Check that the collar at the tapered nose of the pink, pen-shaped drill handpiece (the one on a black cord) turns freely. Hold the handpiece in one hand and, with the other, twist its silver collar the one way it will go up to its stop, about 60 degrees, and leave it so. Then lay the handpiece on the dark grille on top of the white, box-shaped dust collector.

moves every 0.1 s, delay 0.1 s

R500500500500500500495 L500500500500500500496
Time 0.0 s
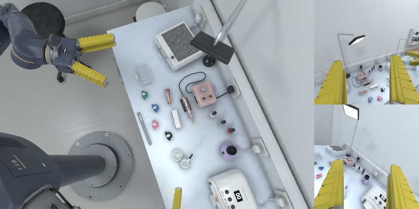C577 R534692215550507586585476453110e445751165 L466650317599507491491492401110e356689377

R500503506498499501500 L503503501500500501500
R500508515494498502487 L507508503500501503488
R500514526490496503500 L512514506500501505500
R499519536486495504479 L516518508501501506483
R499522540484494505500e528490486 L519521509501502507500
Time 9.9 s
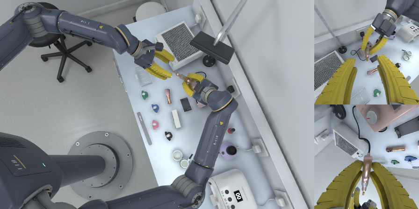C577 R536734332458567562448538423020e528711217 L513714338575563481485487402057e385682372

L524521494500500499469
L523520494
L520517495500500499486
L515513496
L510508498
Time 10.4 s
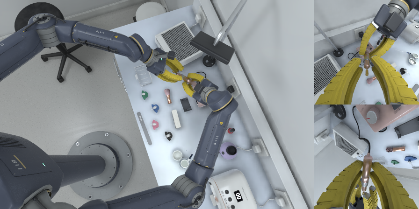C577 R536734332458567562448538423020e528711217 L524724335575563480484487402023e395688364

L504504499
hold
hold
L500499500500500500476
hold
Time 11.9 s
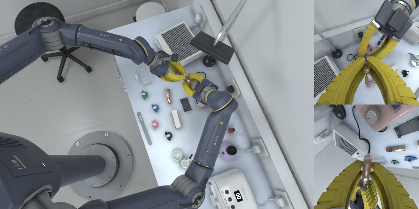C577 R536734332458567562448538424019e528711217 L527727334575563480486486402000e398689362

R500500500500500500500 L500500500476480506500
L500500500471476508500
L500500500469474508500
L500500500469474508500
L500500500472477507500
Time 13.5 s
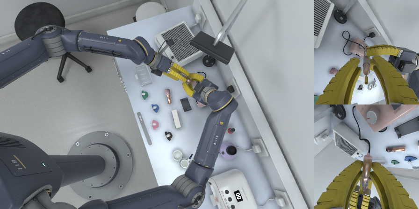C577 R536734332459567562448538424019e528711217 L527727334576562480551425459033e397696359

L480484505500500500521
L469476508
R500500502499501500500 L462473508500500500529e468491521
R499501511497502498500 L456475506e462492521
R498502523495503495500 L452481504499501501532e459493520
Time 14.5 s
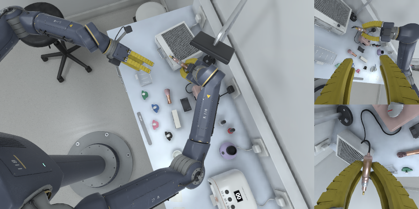C577 R534738351478583551447533422019e527705236 L485709338576562481551424459071e362690375

R496511539488507488500e488475552 L469495498
R496513542488507488500e486467555 L483498499
R497514542489507488500e480462560 L494500500499500500500
R498514539490506488500e472464559
R498514535491506489500e462471558
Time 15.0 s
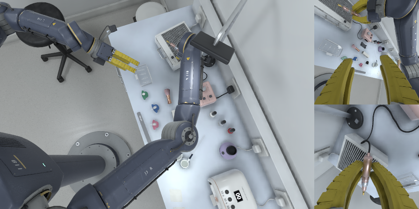C577 R533745373503595532443527422019e519689266 L473707337576562480551425459071e349688378

R498515525493505492500e462481546 L500499500
R499517515496503495500e468492531
R500516506
R500512502500500499500
R500507500
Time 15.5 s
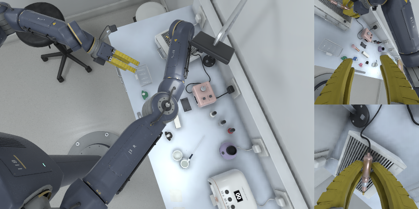C577 R532754382514596522442526423019e502681287 L473707337576562480551425459071e349688378

hold
hold
R500501500500500500520
hold
R499500500
hold
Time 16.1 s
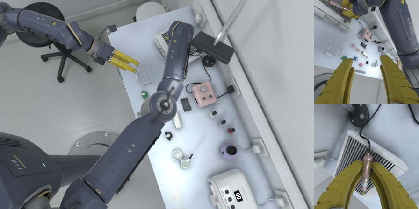C577 R532755383514596523442527423019e501682288 L473707337576562480551425459071e349688378

hold
hold
R500501499500500501505
R499493498500500500500
R497483495501500499505
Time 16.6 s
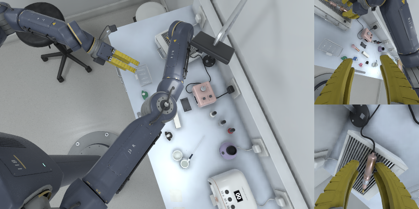C577 R532754383514596523442526423045e501681288 L473707337576562480551425459071e349688378

R496476491504500498500
R495476488507500497500
R493477486509500496503e538495463
R491475483512500495500e538492461
R490474481514500494500e535489460
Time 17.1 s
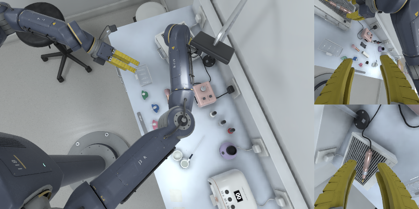C577 R529743378520593531444537426055e517680273 L473707337576562480551424459071e349688378

R491478482512500494500e527491466
R492482486510499496500e518496475
R496489493506499498500
hold
hold
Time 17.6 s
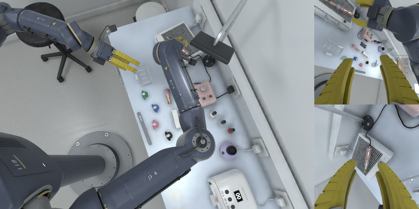C577 R525733369528582549448556435055e530677257 L473707337576562480551425459071e349688378

R500500500
hold
hold
hold
hold
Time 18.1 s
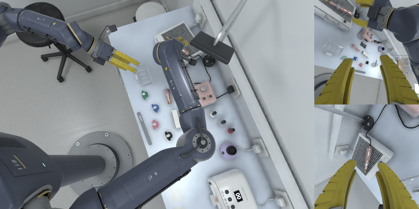C577 R525733369528583549448556435055e530677257 L473707337576562480551425459071e349688378

hold
hold
hold
hold
hold
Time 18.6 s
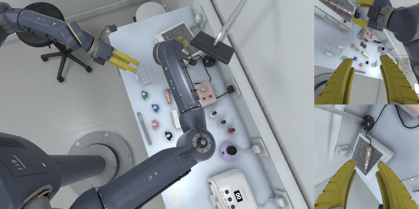C577 R525733369528583549448556435055e530677257 L473707337576562480551425459071e349688378

done
